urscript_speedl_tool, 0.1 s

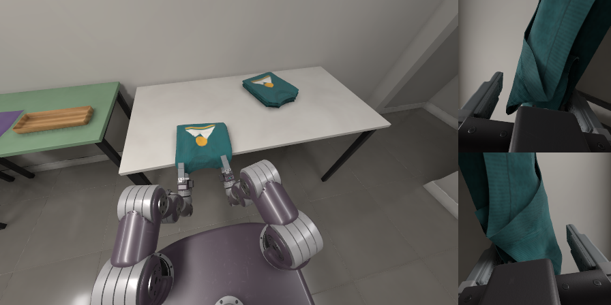R -35 722 516, -30 -49 82, 16 -87 -46, 92. L -236 717 469, -8 -49 87, -4 87 49, 92. Base. Camera 1500, 0 79 61, 100 0 0

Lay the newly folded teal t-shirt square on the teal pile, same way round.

speedl(in_tool([0.001, 0.045, -0.048, 0.08, -0.01, 0.02]), a=5) # right
rq_move(4) # right
speedl(in_tool([0.003, -0.027, -0.012, -0.09, 0.00, 0.01]), a=5) # left
rq_move(5) # left
set_base([0.000, 0.000, 0.00])
